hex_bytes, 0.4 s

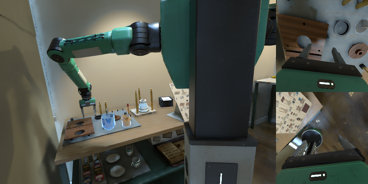R 690 -11 961, 0 100 0, 99 0 -16, 110. L -396 378 1018, 0 100 1, 93 0 37, 73. Base. Camera 461, -2 22 98, 100 7 0

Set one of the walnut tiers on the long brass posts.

8008008008008008000007AD72C858800800800555800800800
